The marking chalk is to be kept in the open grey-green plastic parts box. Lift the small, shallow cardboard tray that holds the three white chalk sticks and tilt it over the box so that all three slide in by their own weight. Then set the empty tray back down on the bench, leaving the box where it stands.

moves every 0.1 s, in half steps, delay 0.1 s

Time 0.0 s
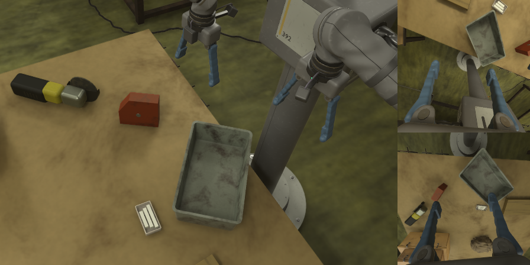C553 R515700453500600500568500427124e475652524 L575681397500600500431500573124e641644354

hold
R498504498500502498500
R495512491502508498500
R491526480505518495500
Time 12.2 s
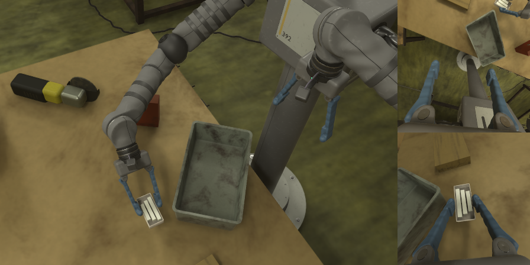C553 R487776383538568437412504452046e496723499 L575681397500600500431500573124e641644354

R610428523517456484500
R625450527519454485500
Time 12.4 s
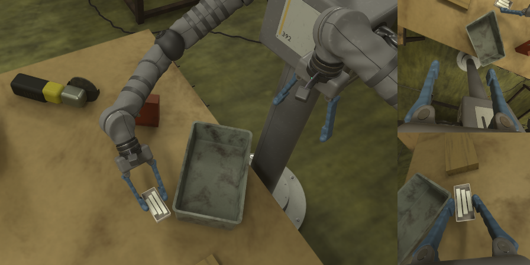C553 R492768384546568443417509444046e494719498 L575681397500600500431500573124e641644355

R632468534522454485500
R634480538524456485500
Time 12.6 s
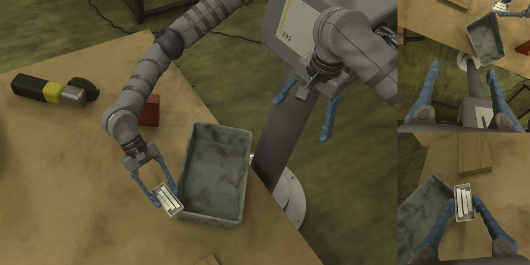C553 R501763385555569452425515436046e494716495 L575681397500600500431500573124e641644354

R630486540526458488500
R622490539528462490500
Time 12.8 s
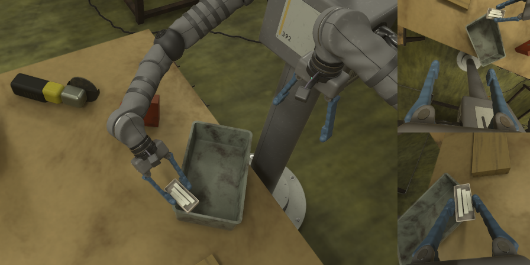C553 R511761388562569463434521428046e494714492 L575681397500600500431500573124e641644355

R598492531523468493500
R571494525519478495500
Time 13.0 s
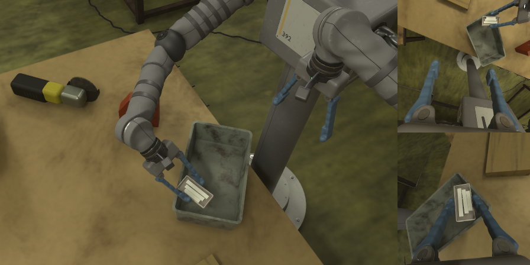C553 R518761390566569472440526425046e496712489 L575681397500600500431500573124e641644355

R540496514512486498500
R519498509
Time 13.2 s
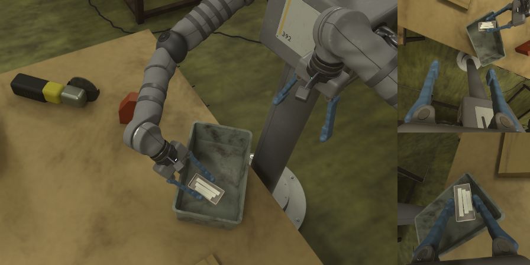C553 R528760393570570483448533421046e497711486 L575681397500600500431500573124e641644355

hold
hold
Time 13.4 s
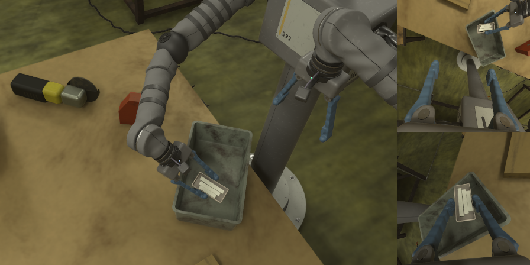C553 R530759394570570487450536421046e497710484 L575681397500600500431500573124e641644355

hold
hold
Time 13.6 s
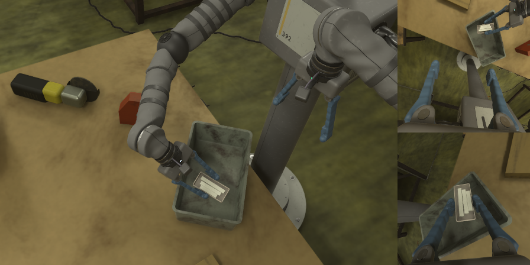C553 R530760394571570488451536421046e497710484 L575681397500600500431500573124e641644354

R500502500513514496500
R500502500529530494500
R500504500550550491500e508512499
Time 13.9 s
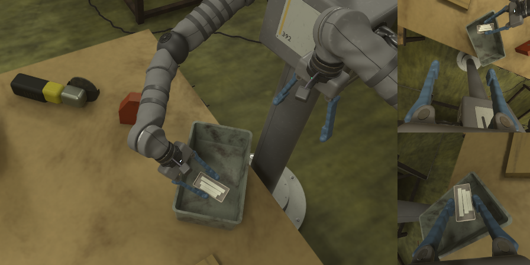C553 R530759394571570488450537422046e497710484 L575681397500600500431500573124e641644355

R500504500566564490500
R500504498577576487500
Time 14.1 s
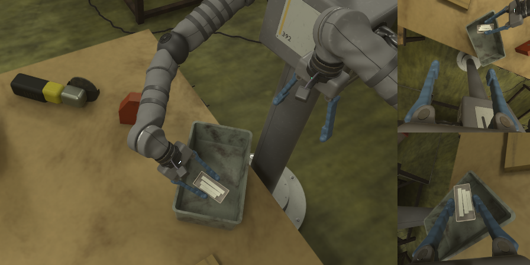C553 R530760394571569487445543428046e498711484 L575681397500600500431500573124e641644355

R500504500585582486500
R500502500589588485500
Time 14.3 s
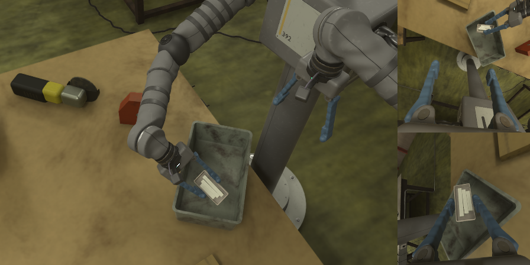C553 R530760394571570488436556447046e499712484 L575681397500600500431500573124e641644355

R500504500591588485500
R500504500591590485500
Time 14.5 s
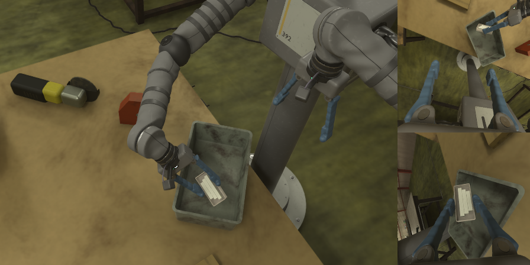C553 R530760394571570488429569483046e499712484 L575681397500600500431500573124e641644355

R500504500591590485500e512516500
R500504500591590485500
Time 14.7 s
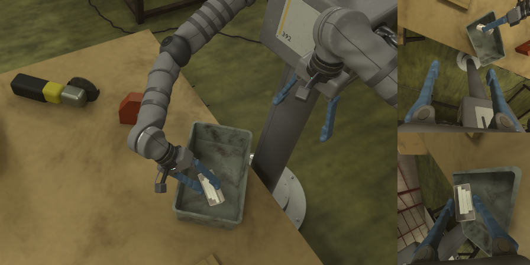C553 R530761394571570488432572517046e500713484 L575681397500600500431500573124e641644355

R502504500591590485500
R500504500591590485500
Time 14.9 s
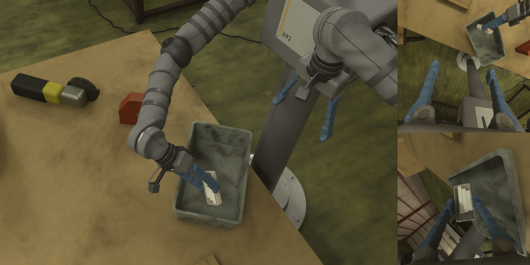C553 R530761394571570488443566548046e500714484 L575681397500600500431500573124e641644354

R500504500589590485500
R500504500583582486500
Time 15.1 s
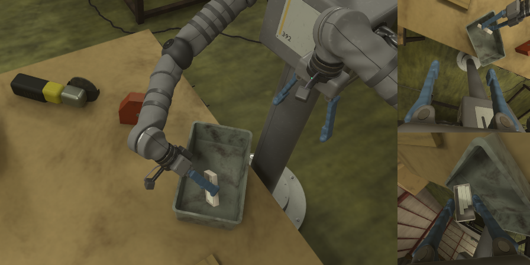C553 R530761394571570488460554574046e501715484 L575681397500600500431500573124e641644355

R500504500573572487500
R500508500557556482500
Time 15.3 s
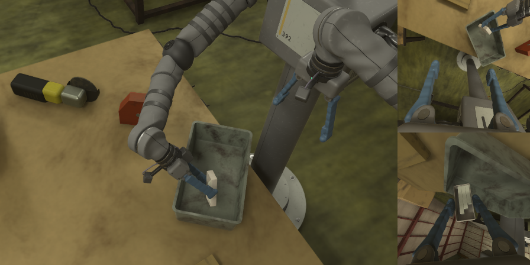C553 R530762394571570487481536591046e502716484 L575681397500600500431500573124e641644354

R502514500544542478500
R502518500531530470500
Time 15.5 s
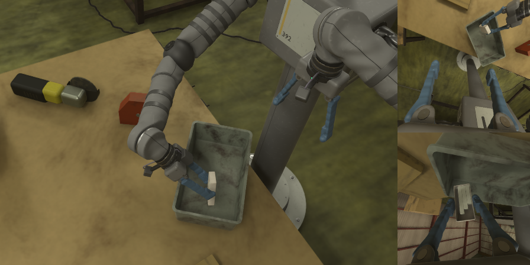C553 R530762394571570487495523597046e503717483 L575681397500600500431500573124e641644355

R504520499523522465500
R504518499514516462500
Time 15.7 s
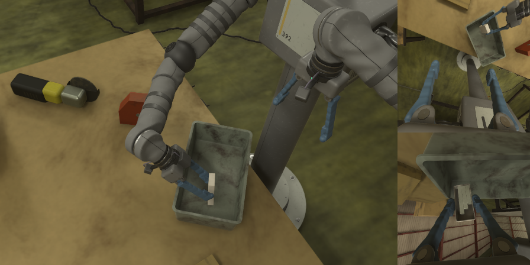C553 R530763394574566487509510599046e504718483 L575681397500600500431500573124e641644354

R502514498508510461500
R502508500503506466500
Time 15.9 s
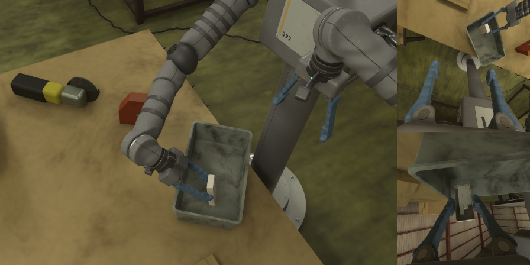C553 R530764394579560486513505599046e505718481 L575681397500600500431500573124e641644354

R502504500500504474500
hold
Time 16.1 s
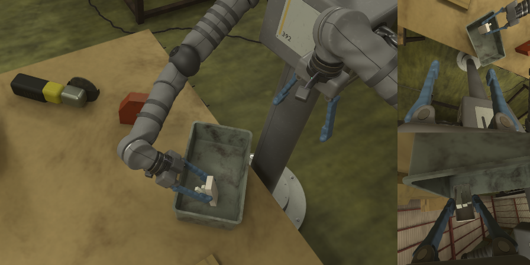C553 R531766394585550485517501599046e507718479 L575681397500600500431500573124e641644355

hold
hold
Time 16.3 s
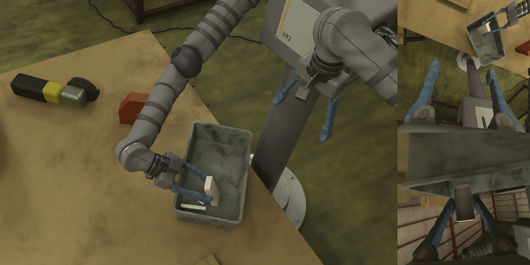C553 R531766394587546484517500598046e508717478 L575681397500600500431500573124e641644355

hold
hold
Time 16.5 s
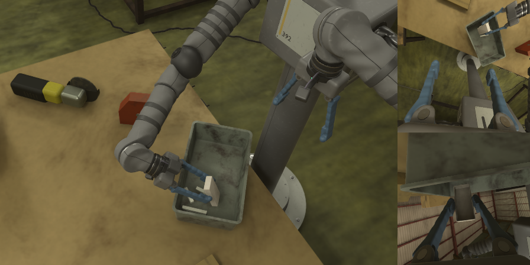C553 R531766394588544484518500598046e508717477 L575681397500600500431500573124e641644355

R498500500481488505500
R498498500458476512500
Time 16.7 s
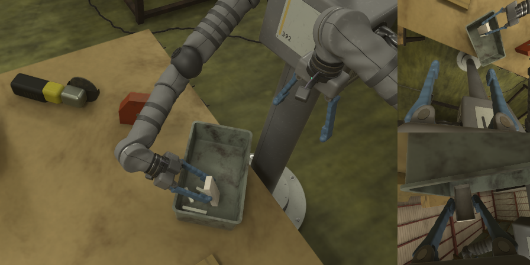C553 R531766394588544484518500598046e508717477 L575681397500600500431500573124e641644355

R498496500432462522500
R500498500413450527500
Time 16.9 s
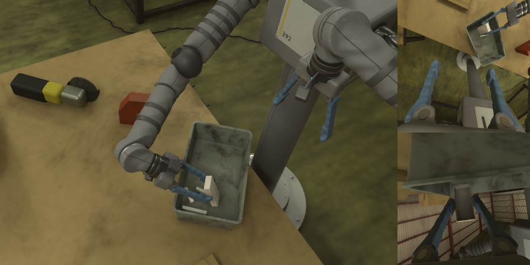C553 R531766394588545484514508599046e508717477 L575681397500600500431500573124e641644355

R500498500402442532500
R500498500398438533500e487506516
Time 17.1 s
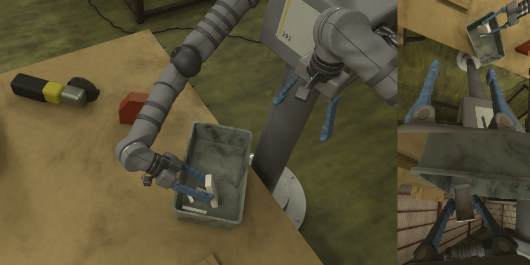C553 R531766394587547485505522597046e507717478 L575681397500600500431500573124e641644355

R498496500396434533500
R498496502396430533500
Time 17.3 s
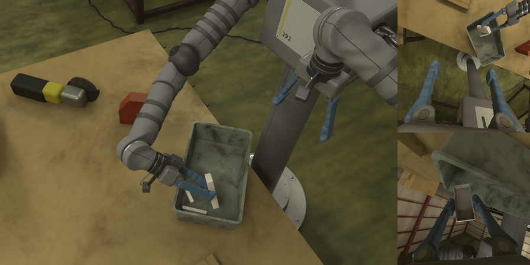C553 R531765394584552486483552584046e506717479 L575681397500600500431500573124e641644354

R498498502398428533500
R498496500398426531500
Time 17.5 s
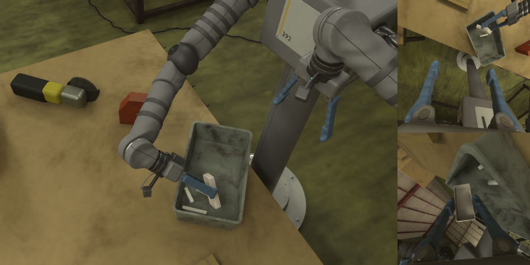C553 R530765394582555486464569562046e505717481 L575681397500600500431500573124e641644354

R500496500400424531500
R498496500402422532500
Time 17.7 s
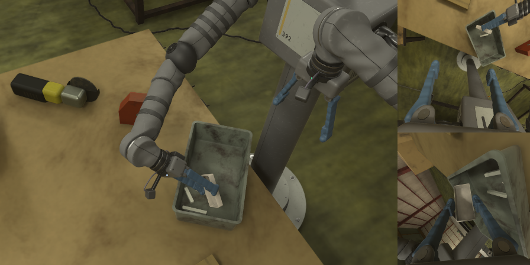C553 R530765394580559486448578534046e504717482 L575681397500600500431500573124e641644354

R498496500404418532500
R500496500408418531500
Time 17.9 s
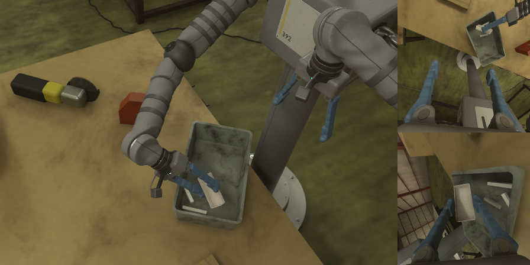C553 R530765394577562486438578502046e503716483 L575681397500600500431500573124e641644354

R498498500419424528500
R492498501432438524500e489494508
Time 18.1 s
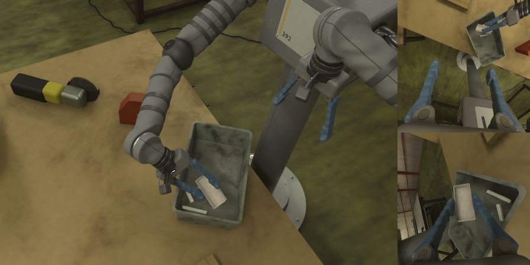C553 R530764394575565487434572477046e501715483 L575681397500600500431500573124e641644354

R465492493445464518500e485500520
R430490483457492514500e479508533
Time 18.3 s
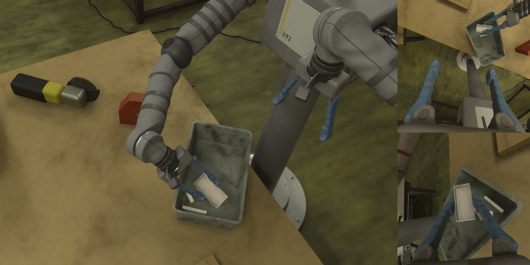C553 R530764394573568487437559450046e500714483 L575681397500600500431500573124e641644355

R397490474462514510500
R374492467464528511500
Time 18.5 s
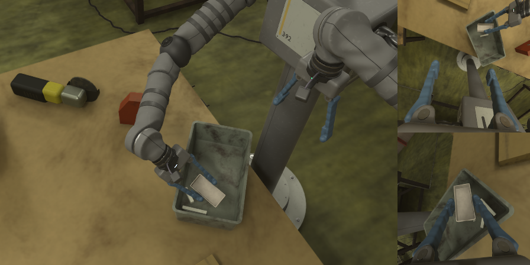C553 R526764393570569483440545434046e499714485 L575681397500600500431500573124e641644355

R364498463466534513500
R360506463467536517500
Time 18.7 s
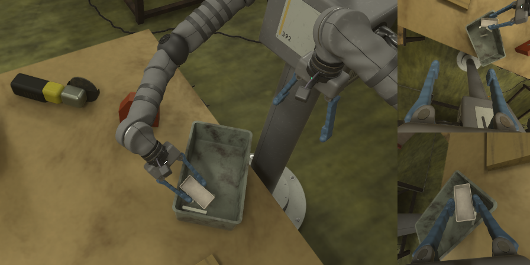C553 R518763391567569473435537434046e497715489 L575681397500600500431500573124e641644354

R364518463469538520500
R374536467470538524500
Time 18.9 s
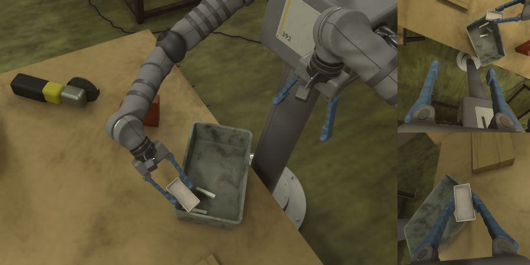C553 R507763388561568461428529437046e495715492 L575681397500600500431500573124e641644354

R392566476474536524500
R414596483478534527500
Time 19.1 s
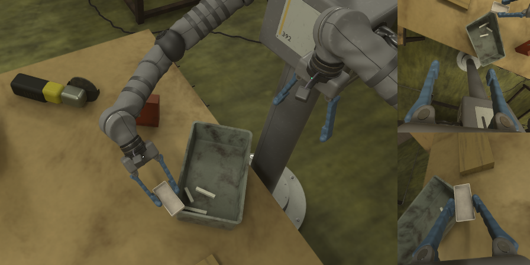C553 R497765385553568450420520443046e495717495 L575681397500600500431500573124e641644355

R439614491484528524500e536566528
R460620496489522521500
